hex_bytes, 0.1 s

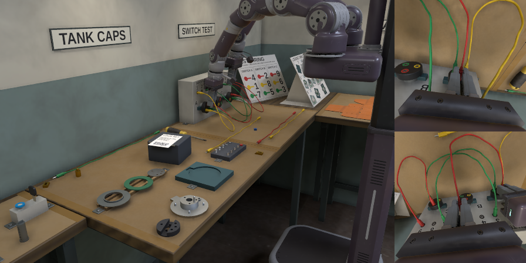R 160 291 1599, -15 98 10, -54 0 -84, 9. L 60 373 1496, -13 99 9, -53 0 -85, 9. Base. Camera 468, -1 32 95, 100 2 0

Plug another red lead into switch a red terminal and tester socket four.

800800800800800800FFF80880A8017F27ED801CB4800800800
